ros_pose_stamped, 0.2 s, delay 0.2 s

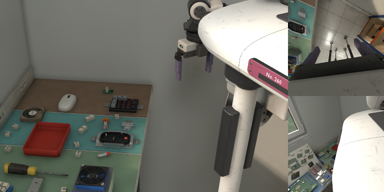R 555 -37 243, 0 0 -100, 0 -100 0, 110. Base. Camera -452 708 901, 75 -41 -52, -48 -88 1
pose: {position: {x: 0.5549, y: -0.0371, z: 0.2435}, orientation: {x: 1.000, y: 0.000, z: -0.001, w: 0.000}}
gripper: {position: 0.1100}
base: {forward: 0.0000, left: 0.0000, turn_left: 0.000}

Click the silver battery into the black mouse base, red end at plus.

pose: {position: {x: 0.5543, y: -0.0368, z: 0.2437}, orientation: {x: 1.000, y: 0.000, z: 0.000, w: 0.000}}
base: {forward: 0.0731, left: -0.0510, turn_left: 0.116}
